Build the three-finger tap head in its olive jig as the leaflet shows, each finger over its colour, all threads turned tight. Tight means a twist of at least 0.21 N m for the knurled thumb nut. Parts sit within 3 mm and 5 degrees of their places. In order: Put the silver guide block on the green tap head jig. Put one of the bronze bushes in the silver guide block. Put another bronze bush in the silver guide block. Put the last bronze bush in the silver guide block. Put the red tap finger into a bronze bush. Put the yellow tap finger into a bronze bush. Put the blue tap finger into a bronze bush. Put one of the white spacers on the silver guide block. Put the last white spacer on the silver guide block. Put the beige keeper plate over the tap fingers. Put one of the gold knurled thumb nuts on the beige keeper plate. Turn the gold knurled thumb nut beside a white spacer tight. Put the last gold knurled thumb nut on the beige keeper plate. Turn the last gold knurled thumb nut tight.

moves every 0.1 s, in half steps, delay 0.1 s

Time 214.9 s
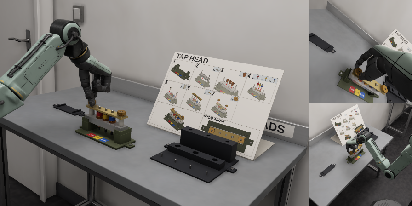C517 R451584523500600501562500578001t503540649i535567651m509554584r486550574e390574441

Rt511504499i494495497
Rt511505498i493495497
Rt512506498i493495497
Rt512507498i494494497
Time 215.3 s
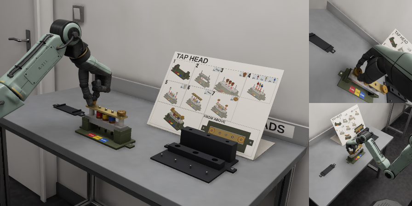C517 R451584523500600501562500578008t509536649i530571650m509554584r486550574e390574441

Ri495493497
Rt508509498i497492498
Rt503499500i498502500
Rt502496500i500504500
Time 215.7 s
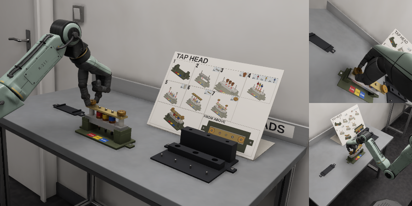C517 R451584523500600501562500578012t517533649i521574650m509554584r486550574e390574441

Rt500497500i502504500
Rt494499500i507501500
Rt487504500i512497500
Rt484508500i514492500
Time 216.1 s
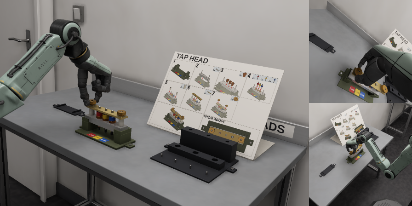C517 R451584523500600501562500578017t514530649i526578650m509554584r486550574e390574441

Rt489510500i510491500
Rt497509499i502492499
Rt505509499i496491498
Rt508509499i494491498
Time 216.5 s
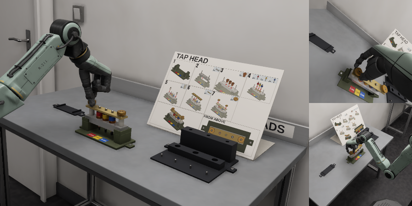C517 R451584523500600501562500578001t501541649i537568650m509554584r486550574e390574441

Rt509505500i496494498
Ri496494498
Rt509504500i495495498
Rt510504499i494495497
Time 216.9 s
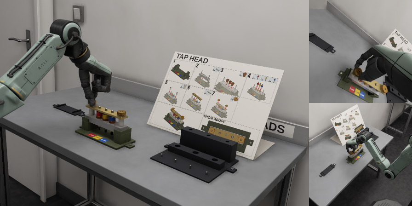C517 R451584523500600501562500578002t504540649i535568650m509554584r486550574e390574441

Rt511504498i493495497
Rt512505498i493495497
Rt512507498i493494497
Rt511508498i494493497
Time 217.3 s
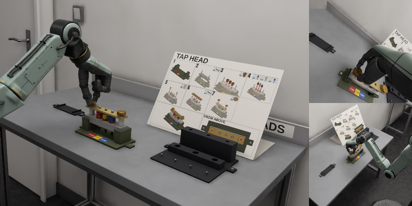C517 R451584523500600501562500578010t511535649i527573650m509554584r486550574e390574441

Rt509509498i496492498
Rt504500500i498501500
Rt502497500i500503500
Rt501497500i501504500
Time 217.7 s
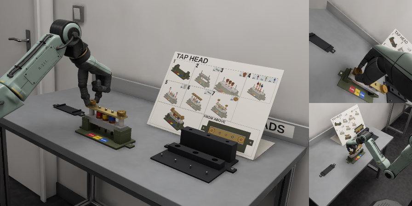C517 R451584523500600501562500578014t517532649i521575650m509554584r486550574e390574441

Rt496498500i504502500
Rt489502500i510499500
Rt485506500i514494500
Rt487509500i513492500
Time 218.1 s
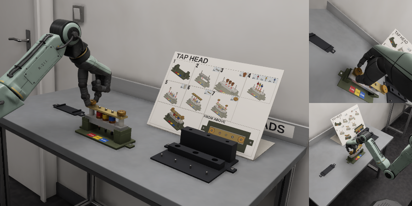C517 R451584523500600501562500578015t510531649i529577650m509554584r486550574e390574441

Rt494509499i506492499
Rt502509499i499491498
Rt507510499i494490498
Rt509506500
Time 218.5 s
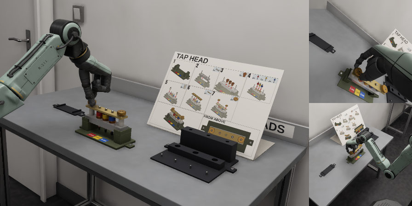C517 R451584523500600501562500578000t502541649i537567649m509554584r486550574e390574441

Ri495494498
Rt509504500i495495498
R500502500t510504499i495495497
Rt511505499i494495497
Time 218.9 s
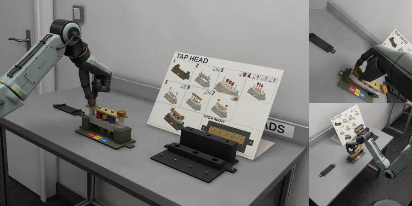C517 R451584523500600501562500578003t505539649i534569651m509554584r486550574e390574441

Rt511505498i493495497
Rt512506498i493494497
Rt512507498i494493497
Rt510509498i495492498
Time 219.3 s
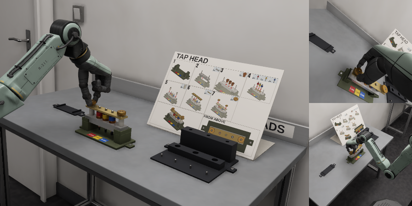C517 R451584523500600501562500578010t512534649i526573650m509554584r486550574e390574441

Rt505500500i496501500
Rt503499500i499503500
Rt501497500i500504500
Rt499498500i503503500
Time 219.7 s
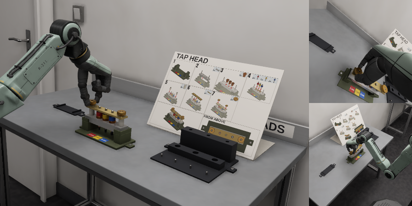C517 R451584523500600501562500578015t518532649i521576650m509554584r486550574e390574441

Rt492500500i508500500
Rt486504500i513496500
Rt485508500i514492500
Rt491509499i509491499
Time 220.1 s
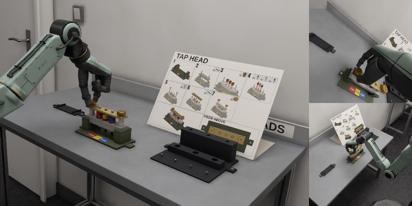C517 R451584523500600501562500578013t507532649i533576651m509554584r486550574e390574441

Rt499509499i501492499
Rt506509499i496491498
Rt508509500i494491498
Rt508505500i495494498
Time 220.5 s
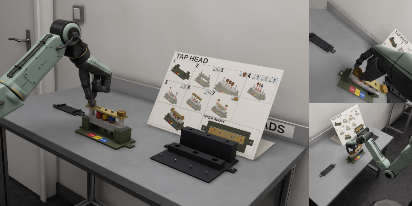C517 R451584523500600501562500578000t502541649i537567650m509554584r486550574e390574441

Rt508505500
Rt510504499i495495497
Rt510504499i494495497
Rt511505498i493495497
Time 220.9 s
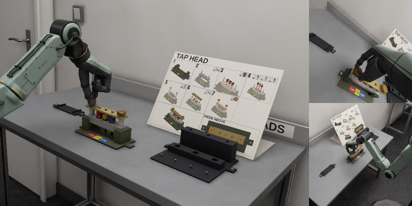C517 R451584523500600501562500578004t506538649i533569650m509554584r486550574e390574441

Rt512506498i493495497
Rt512507498i494494497
Rt511508498i495493498
Rt509509498i497492498
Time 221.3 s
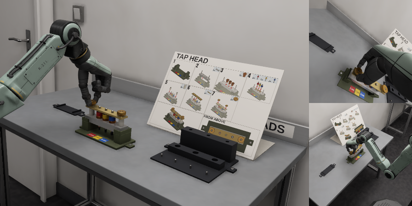C517 R451584523500600501562500578010t513534649i526573650m509554584r486550574e390574441

Rt503499500i497501500
Rt502497500i499504500
Rt500497500i500504500
Rt495499500i505502500
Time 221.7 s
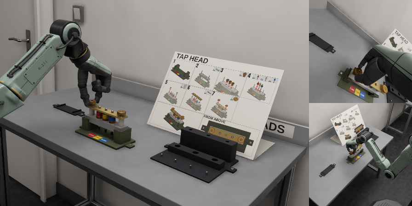C517 R451584523500600501562500578016t518531649i521577650m509554584r486550574e390574441

Rt488503500i511498500
Rt485507500i515493500
Rt487509500i512491500
Rt496509499i505492499
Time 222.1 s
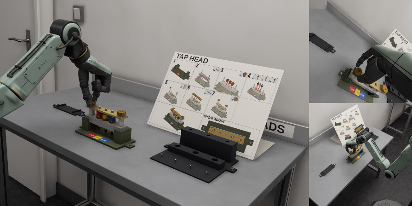C517 R451584523500600501562500578013t506533649i533575651m509554584r486550574e390574441

Rt504509499i498491498
Rt508509499i494491498
Rt509505500
Ri495494498
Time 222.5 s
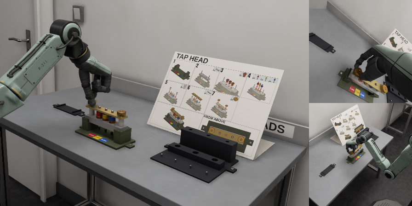C517 R451584523500600501562500578000t503541649i536567650m509554584r486550574e390574441

Rt509504500i495495498
Rt510505499i494495497
Rt511505499i494495497
Rt511505498i493495497
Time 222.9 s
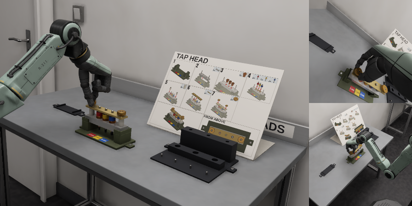C517 R451584523500600501562500578005t507538649i532570651m509554584r486550574e390574441

Rt512506498i493494497
Rt512508498i494493497
Rt510509498i496492498
Rt505500500i497501500
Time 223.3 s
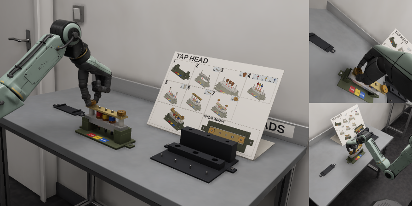C517 R451584523500600501562500578012t515533649i523574650m509554584r486550574e390574441

Rt503498500i499503500
Rt501497499i500504499
Rt497498499i503503499
Rt490501500i509500500
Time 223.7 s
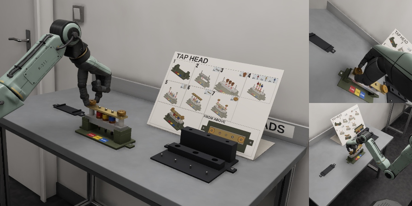C517 R451584523500600501562500578016t518531649i522577650m509554584r486550574e390574441

Rt485505500i514495500
Rt486509500i514491500
Rt492509500i507491500
Rt501509500i500492499
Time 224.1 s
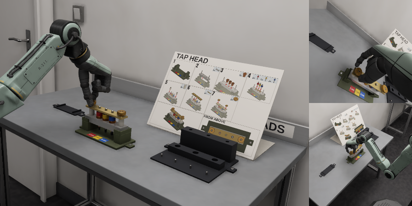C517 R451584523500600501562500578008t502536649i538572650m509554584r486550574e390574441

Rt507509499i495491498
Rt508509499i494491498
Rt508505500i495494499
Rt509504500i495495498
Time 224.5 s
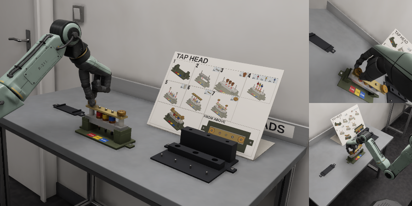C517 R451584523500600501562500578000t503541649i536567650m509554584r486550574e390574441

Rt510504499i495495497
Rt511505499i494495497
Rt511505498i493495497
Rt512506498i493495497
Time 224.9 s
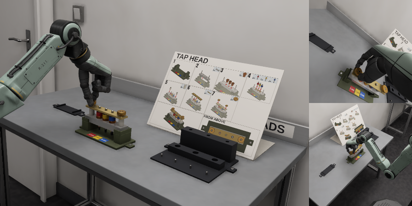C517 R451584523500600501562500578005t507538649i532570650m509554584r486550574e390574441

Rt512507498i494494497
Ri495493497
Rt508509498i497492498
Rt503499500i498502500
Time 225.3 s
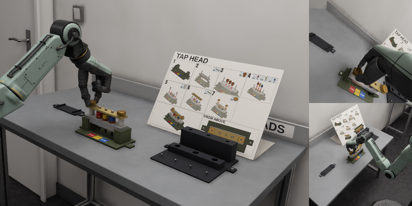C517 R451584523500600501562500578012t516533649i523574650m509554584r486550574e390574441

Rt502496500i500504500
Rt500497500i502504500
R500500500t494499500i507501500
Rt487504500i512497500
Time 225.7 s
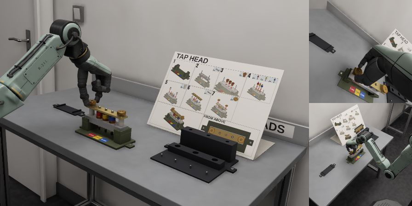C517 R451584523500600501562500578017t518530649i523578650m509554584r486550574e390574441

Rt484508500i514492500
Rt489510500i510491500
Rt497509499i503492499
Rt505509499i496491498
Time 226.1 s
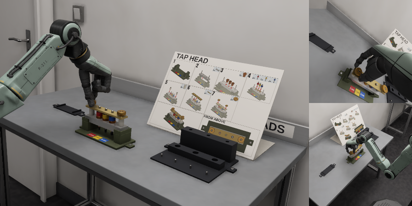C517 R451584523500600501562500578007t501536649i538571650m509554584r486550574e390574441

Rt508509499i494491498
Rt509505500i495494498
hold
Rt509504500i495495498
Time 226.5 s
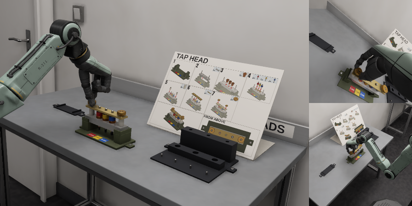C517 R451584523500600501562500578001t504541649i535567650m509554584r486550574e390574441

Rt510504499i494495498
Rt511504498i493495497
Rt512505498i493495497
Rt512507498i493494497
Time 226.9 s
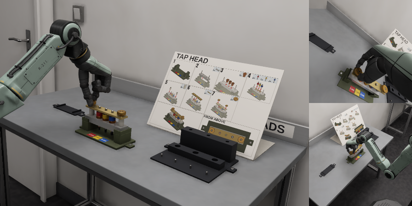C517 R451584523500600501562500578008t509536649i530571651m509554584r486550574e390574441

Rt511508498i494493497
Rt509509498
Rt504500500i498501500
Rt502497500i499503500
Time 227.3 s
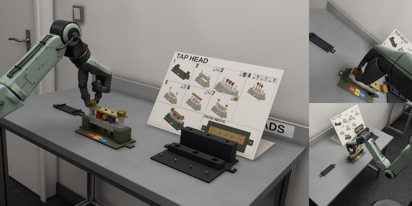C517 R451584523500600501562500578012t517533649i521574650m509554584r486550574e390574441

Rt501497500i500504500
Rt496498500i504502500
Rt489502500i510499500
Rt485506500i515494500
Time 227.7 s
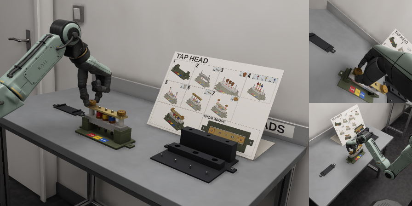C517 R451584523500600501562500578017t515530649i524578650m509554584r486550574e390574441

Rt486509500i513492500
Rt494509499i506492499
Rt502510499i498491499
Rt508510499i494490498
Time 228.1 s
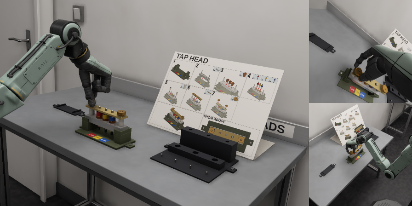C517 R451584523500600501562500578003t501540649i538569650m509554584r486550574e390574441

Rt509505500i495493498
hold
Rt509504500i495495498
Rt509504499i494495497
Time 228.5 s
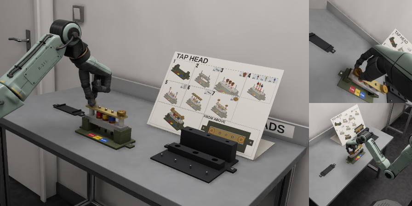C517 R451584523500600501562500578002t504540649i535568650m509554584r486550574e390574441

Rt511504499i494495497
Rt511505498i493495497
Rt512506498i493494497
Rt512507498i494493497
